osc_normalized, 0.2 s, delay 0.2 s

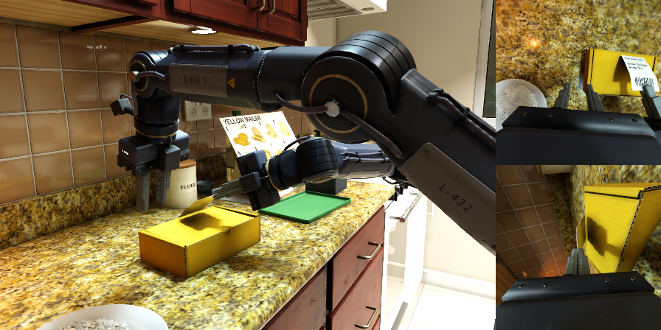R 683 8 134, 92 15 -36, -37 4 -93, 0. L 700 180 161, 30 -13 -95, -12 -99 10, 30. Base. Camera 206 634 341, 53 -83 -19, -84 -54 -2

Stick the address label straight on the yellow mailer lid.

[-0.031, 0.006, -0.059, 0.000, 0.000, 0.000, 1.00, 0.000, 0.000, 0.000, 0.000, 0.000, 0.000, 0.45, 0.000, 0.000, 0.000]
